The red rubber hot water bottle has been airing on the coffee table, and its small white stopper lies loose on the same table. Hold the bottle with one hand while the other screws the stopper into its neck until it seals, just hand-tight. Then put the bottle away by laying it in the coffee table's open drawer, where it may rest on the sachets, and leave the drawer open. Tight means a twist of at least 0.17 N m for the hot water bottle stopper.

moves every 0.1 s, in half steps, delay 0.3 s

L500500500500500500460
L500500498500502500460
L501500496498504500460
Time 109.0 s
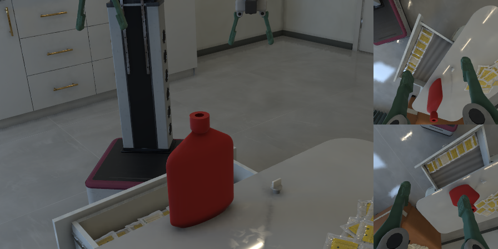C524 R446557546500600500599500485100e412516594 L546581585500600500599500485100e564498638

L502500490494510499500
L503502486492516500460
L505502481490522500463
L508502475488528497500
L509502469486532497500
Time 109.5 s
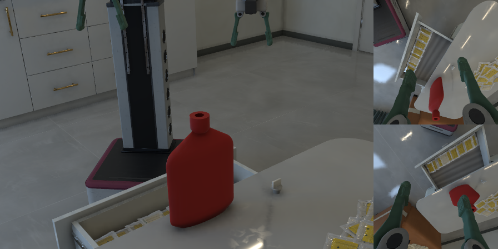C524 R446557546500600500599500485100e412515594 L547581583500600497598499479085e565500638

L510504467484534496500
L507504469485534494500
L507504469485532492500
L509504469483532492500
L509504469484532490500
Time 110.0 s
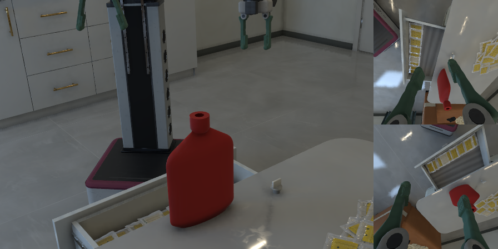C524 R446557546500600500599500485100e412515594 L549582575500599485588493453052e567507640

L509504469484532488500
L509504469484532488500
L509504471486532489500
L509504469487532487500
L509504469485530484500
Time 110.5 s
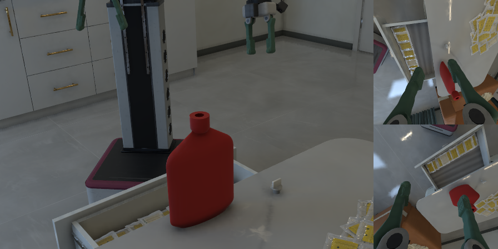C524 R446557546500600500599500485100e412515594 L551583567502596471568478430052e567520642

L509506469485530484500
L509506471486530482500
L509506471486528480500
L509508469488528479500
L507508469489528477500
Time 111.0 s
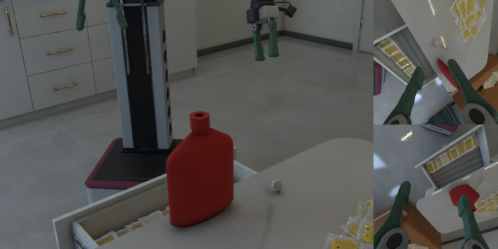C524 R446557546500600500599500485100e412515594 L554585558504591458540460417052e566532642

L507508471491526477500
L507508471491526475500
L507508471492526473500
L507510471494526474500
L504512472496524472500
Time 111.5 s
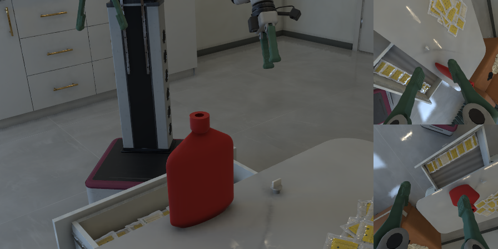C524 R446557546500600500599500485100e412515594 L556587550509585448507447416052e561545640

L502512472498524473500
L502510472500522471500
L502510472500522471500
L500512473503522470500
L500512473505522470500
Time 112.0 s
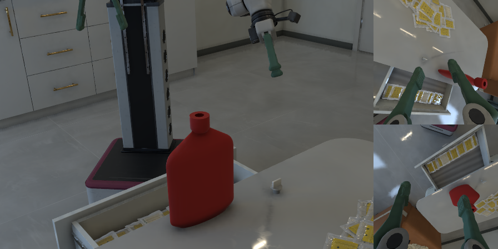C524 R446557546500600500599500485100e412515594 L558590542516580442473447420052e553557635

L498512473507520471500
L496512474509520471500
L495510476511520472500
L495510476511520470500
L495510476513520472500
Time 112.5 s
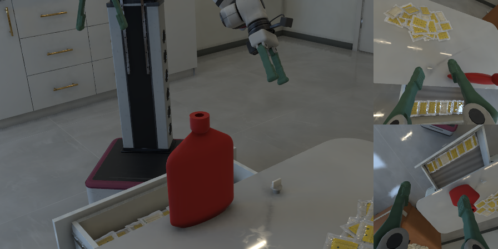C524 R446557546500600500599500485100e412515594 L558593534526577441444462427052e543566627

L495510478516518475500
L494508482516514477500
L493506486511512480500
L494504490508510485500
L497502493506506491500
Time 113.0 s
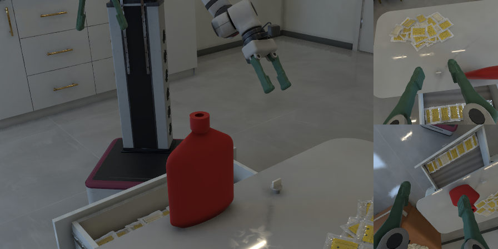C524 R446557546500600500599500485100e412515594 L556597528535576445424489436052e533569618

hold
L499500498500502500500
hold
L500500500500500500500
hold
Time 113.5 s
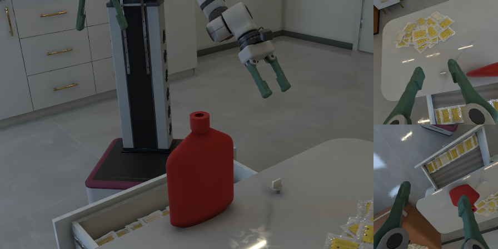C524 R446557546500600500599500485100e412515594 L555597526538576448420500441052e528569614

R500502500 L500502502
R500510500e500512500 L500510502e500510500
R500520502e500524500 L500520500e500522498
R500530500e500532500 L500530500e500532498
R500538500e500538500 L500538500e500538500
R500546500e500546500 L500546500e498542500
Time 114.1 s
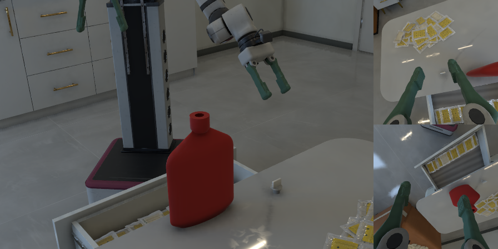C524 R446559546500600500599500485100e412516594 L555599526538576448419500441052e528570614

R500552500e500550500 L500550500e496544499
R498550500e500548500 L500548500e498542500
R498540500e500542500 L500540500e500540500
R500536500e500538500 L500536500e500540500
R500538502e500540500 L500538500e500540500
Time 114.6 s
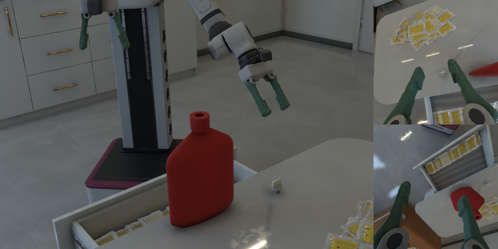C524 R446571546500600500599500485100e412528594 L555612526538576448419500441052e528581614

R500540502e500542500 L500540500e498540500
R500540500e500540500 L498540500e498540500
R500540500e500538500 L498540500e498540500
R500538500e500538500 L500538502e500540500
R500540500e500540500 L500538502e500540500
